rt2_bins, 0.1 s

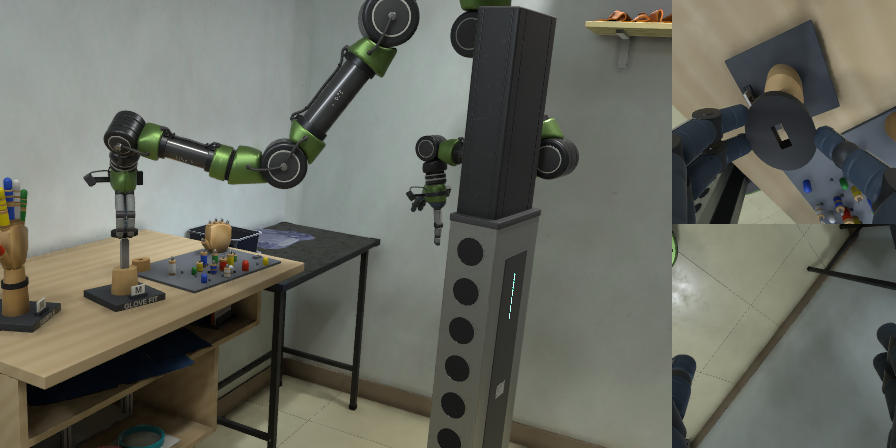R 208 -269 134, 33 -37 -87, 76 -43 48, 126, tips 0 -75 146, 12 74 147, -12 74 147. L 552 539 171, -1 0 -100, 85 -52 -1, 44, tips 0 30 145, 12 -32 147, -12 -30 146. Base. Camera -730 1457 552, 58 -79 -22, -79 -60 7

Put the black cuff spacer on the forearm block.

0 128 128 128 128 128 128 0 128 128 128 128 128 128 128 128 128 128 128 126 128 128 128 196 128 128 128 128 128 128 128 128 128 128 128 128
